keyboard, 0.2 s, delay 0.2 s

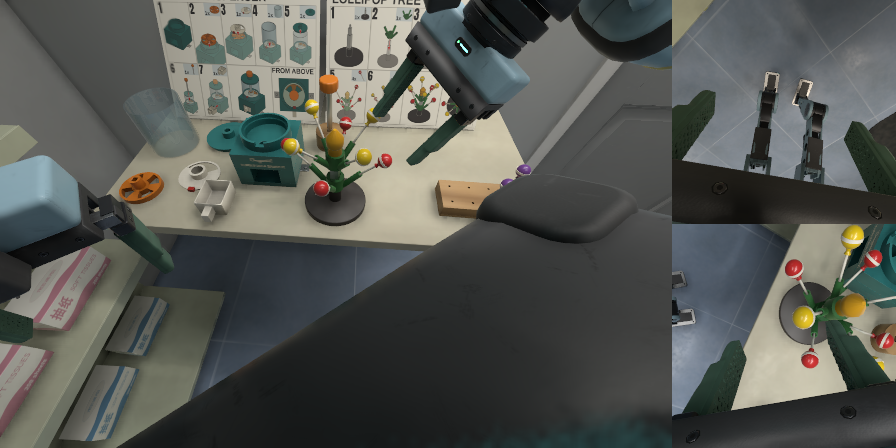R 82 203 286, -47 88 6, -51 -32 80, 69. L -225 234 88, 0 100 0, 84 0 54, 110. Base. Camera 455, 0 82 57, 100 0 0

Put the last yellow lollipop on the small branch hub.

R> d7 r7 s8 z11
